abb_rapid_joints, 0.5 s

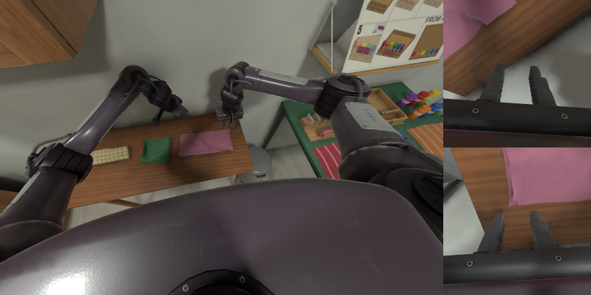R joints 71 30 -86 81 -76 -21 140, 539 -132 856, 14 1 -99, 5 100 1, 34. L joints 56 25 -55 80 -77 -41 78, 599 87 908, 34 -13 -93, 68 71 15, 32. Torso joints 767. Base. Head -12 63. Camera 119 -13 1457, 44 -9 -89, -20 -98 0
T_ROB_R: MoveAbsJ [71.1,30.3,-85.9,81.2,-76.0,-21.1,140.2], vmax, fine, tool0;
T_ROB_R: g_MoveTo 33.6;
T_ROB_L: MoveAbsJ [55.9,25.2,-55.2,79.8,-77.0,-41.0,77.8], vmax, fine, tool0;
T_ROB_L: g_MoveTo 31.8;
Set_torso [766.8];
Set_base [0.0,0.0,0.0];
Set_head [-11.5,63.1];

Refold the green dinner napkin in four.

T_ROB_L: MoveAbsJ [64.6,35.2,-76.4,83.6,-76.3,-24.9,110.5], vmax, fine, tool0;
